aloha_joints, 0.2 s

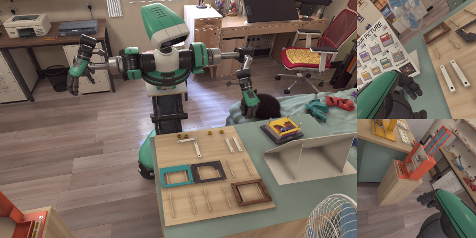R joints 135 101 -74 128 -100 116 -126, 327 -449 309, 0 0 -100, 76 -65 0, 96, tips 15 -12 123, 21 106 124, 4 106 125, -13 107 122, -28 104 102. L joints 65 92 -45 122 70 -70 47, 486 375 140, 0 0 -100, -98 -21 0, 27, tips 15 -24 125, 24 -66 126, 6 -67 126, -10 -40 66, -21 -39 60. Torso joints 191. Base. Camera 1336 -154 925, -74 13 -66, 18 98 0
[1.133, 1.599, -0.787, 2.136, 1.215, -1.224, 0.814, 0.28, 0.015, -0.024, 0.125, 0.024, -0.066, 0.126, 0.006, -0.067, 0.126, -0.010, -0.040, 0.066, -0.021, -0.039, 0.060, 2.352, 1.770, -1.283, 2.226, -1.753, 2.022, -2.201, 1.00, 0.015, -0.012, 0.123, 0.021, 0.106, 0.124, 0.004, 0.106, 0.125, -0.013, 0.107, 0.122, -0.028, 0.104, 0.102, 0.191, 0.000, 0.000, 0.000]

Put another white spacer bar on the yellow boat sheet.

[1.178, 1.375, -0.819, 2.138, 1.077, -1.363, 0.898, 0.25, 0.015, -0.025, 0.125, 0.024, -0.066, 0.125, 0.006, -0.066, 0.126, -0.010, -0.040, 0.066, -0.021, -0.039, 0.060, 2.351, 1.773, -1.286, 2.227, -1.753, 2.019, -2.201, 1.00, 0.015, -0.012, 0.123, 0.021, 0.106, 0.124, 0.004, 0.106, 0.125, -0.013, 0.107, 0.122, -0.028, 0.104, 0.102, 0.191, 0.000, 0.000, 0.000]
